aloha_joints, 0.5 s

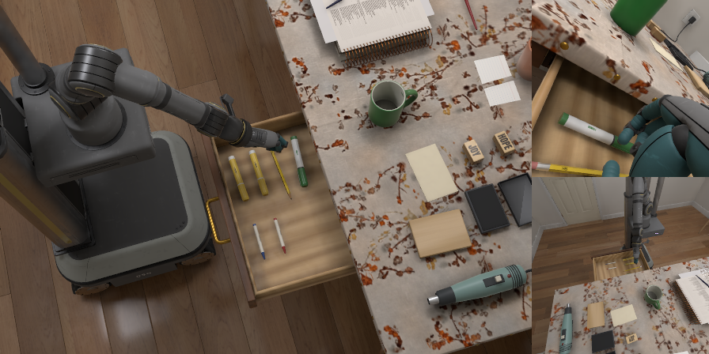R joints 60 23 33 131 -163 12 156, 447 -172 719, 11 4 -99, 89 -44 8, 11, tips 14 22 90, 15 55 92, 5 36 62. Torso joints 391. Camera 307 -861 2372, 6 35 -94, 96 -27 -4
[1.054, 0.397, 0.582, 2.282, -2.848, 0.209, 2.726, 0.14, 0.014, 0.022, 0.090, 0.015, 0.055, 0.092, 0.005, 0.036, 0.062, 0.391]

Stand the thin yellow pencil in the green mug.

[1.270, 0.656, 0.769, 2.130, -2.900, 0.038, 2.196, 0.11, 0.015, 0.024, 0.090, 0.015, 0.055, 0.091, 0.005, 0.037, 0.063, 0.391]
